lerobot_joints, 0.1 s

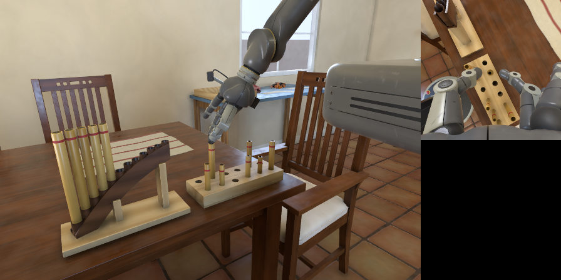R joints 32 50 46 122 -21 11 31, 536 202 182, 15 50 -85, 96 -28 0, 37, tips 0 -31 176, 30 124 157, 0 29 178, -30 125 157. Torso joints 866. Camera -145 426 402, 90 -28 -32, -31 -95 -3
{"j1.pos": 31.6, "j2.pos": 49.8, "j3.pos": 45.8, "j4.pos": 122.2, "j5.pos": -21.5, "j6.pos": 10.7, "j7.pos": 31.1, "grip.pos": 24, "thumb_x.pos": 0.0, "thumb_y.pos": -31.2, "thumb_z.pos": 175.8, "index_x.pos": 30.3, "index_y.pos": 124.2, "index_z.pos": 157.1, "middle_x.pos": 0.0, "middle_y.pos": 28.7, "middle_z.pos": 178.4, "ring_x.pos": -30.3, "ring_y.pos": 124.7, "ring_z.pos": 156.8, "t1.pos": 866.2}

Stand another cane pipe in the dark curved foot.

{"j1.pos": 31.1, "j2.pos": 50.1, "j3.pos": 45.3, "j4.pos": 122.1, "j5.pos": -21.4, "j6.pos": 10.3, "j7.pos": 31.2, "grip.pos": 23, "thumb_x.pos": 0.0, "thumb_y.pos": -29.3, "thumb_z.pos": 175.8, "index_x.pos": 30.3, "index_y.pos": 124.0, "index_z.pos": 157.2, "middle_x.pos": 0.0, "middle_y.pos": 26.3, "middle_z.pos": 178.4, "ring_x.pos": -30.3, "ring_y.pos": 123.9, "ring_z.pos": 157.6, "t1.pos": 866.0}
